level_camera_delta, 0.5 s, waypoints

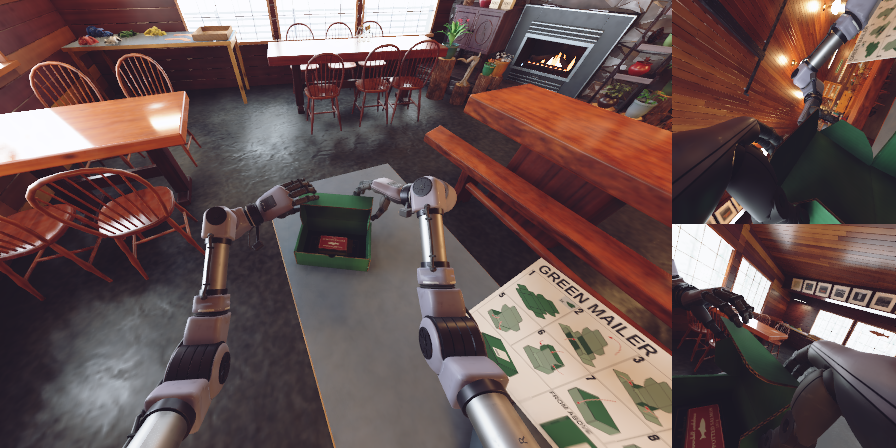R 93 505 501, -47 87 13, -55 -41 73, 75, tips 15 2 124, 25 91 126, 5 92 125, -15 92 122, -37 91 108. L -94 481 489, 60 48 64, -65 76 5, 75, tips 15 -2 124, 25 -91 126, 5 -92 126, -15 -92 122, -37 -90 109. Base. Head 1 50. Camera 1510, 0 77 64, 100 0 0

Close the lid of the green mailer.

R496505483518494493499t501503500i500501500m500500500r500500500l500500501 L503542489516511507499t501498501i500500500m500500500r500500500l500499500 B500500500
